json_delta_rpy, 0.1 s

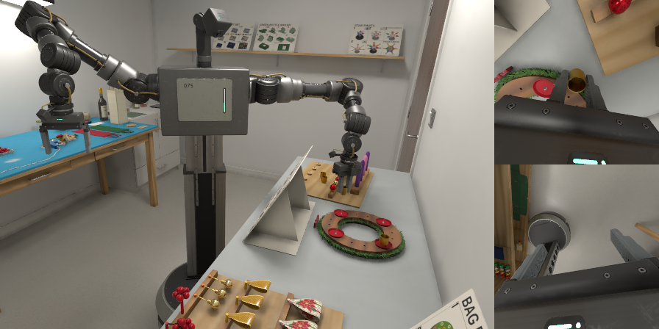R 344 -452 314, 0 0 -100, 0 -100 0, 110. L 274 574 97, 0 0 -100, -22 97 0, 28. Base. Camera 1397 -43 645, -92 16 -35, 16 99 3

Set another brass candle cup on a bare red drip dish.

{"left": {"position": {"x": 21.1, "y": 10.5, "z": 0.0}, "rotation": {"roll": 0.0, "pitch": 0.2, "yaw": 4.1}, "grip": 0.00}}
